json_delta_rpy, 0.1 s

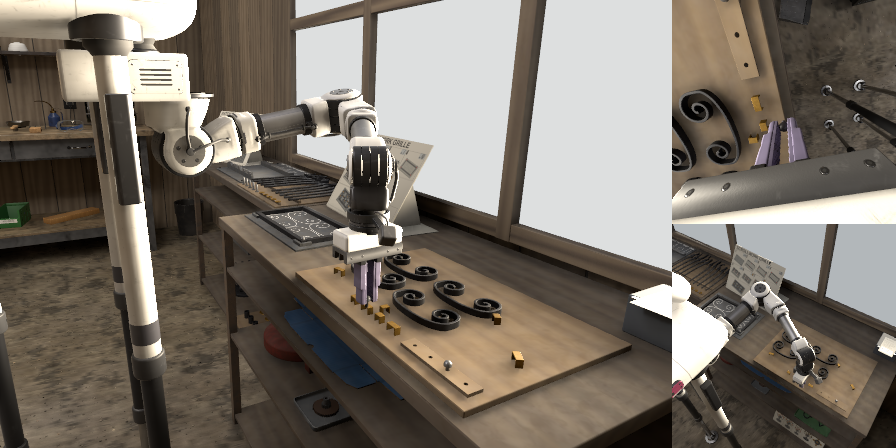R 457 -358 82, 1 -1 -100, -100 -1 -1, 12. Base. Camera 33 -1001 434, 47 84 -28, 87 -49 1

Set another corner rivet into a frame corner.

{"arm": {"position": {"x": 7.2, "y": 22.3, "z": -0.2}, "grip": 0.00}}
